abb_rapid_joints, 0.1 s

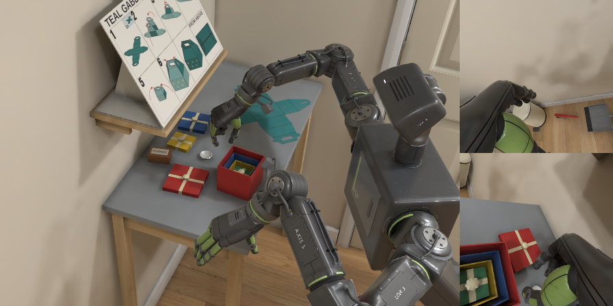R joints 63 93 -55 124 82 -60 19, 406 -364 979, 2 -3 -100, 97 26 1, 17, tips 15 24 124, 15 70 126, 6 43 74, -10 40 66, -21 39 59. L joints 106 48 -73 117 78 -97 66, 453 168 1114, 0 0 -100, -100 0 0, 96, tips 15 12 123, 21 -106 124, 4 -106 125, -13 -107 122, -28 -104 102. Torso joints 379. Base. Camera 573 978 2086, -11 -75 -65, -99 10 5
T_ROB_R: MoveAbsJ [62.6,92.6,-55.4,123.8,81.7,-60.0,19.4], vmax, fine, tool0;
T_ROB_R: g_MoveTo 17.5;
T_ROB_R: Set_thumb [15.4,24.0,124.2];
T_ROB_R: Set_index [15.0,69.6,125.7];
T_ROB_R: Set_middle [6.3,43.3,74.2];
T_ROB_R: Set_ring [-9.5,40.3,65.8];
T_ROB_R: Set_little [-21.0,39.2,59.3];
T_ROB_L: MoveAbsJ [105.6,48.0,-73.1,116.7,77.7,-96.9,65.9], vmax, fine, tool0;
T_ROB_L: g_MoveTo 96.0;
T_ROB_L: Set_thumb [15.1,12.0,123.1];
T_ROB_L: Set_index [21.1,-105.6,124.2];
T_ROB_L: Set_middle [4.0,-106.2,125.3];
T_ROB_L: Set_ring [-12.5,-106.9,121.5];
T_ROB_L: Set_little [-28.1,-104.4,102.2];
Set_torso [378.7];
Set_base [0.0,0.0,0.0];

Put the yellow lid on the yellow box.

T_ROB_R: MoveAbsJ [60.0,91.1,-57.4,114.1,84.1,-53.7,9.7], vmax, fine, tool0;
T_ROB_R: Set_thumb [15.4,23.8,124.2];
T_ROB_R: Set_index [14.9,69.0,125.7];
T_ROB_R: Set_middle [6.2,43.4,74.5];
T_ROB_R: Set_ring [-9.6,40.5,65.3];
T_ROB_R: Set_little [-20.8,39.1,59.5];
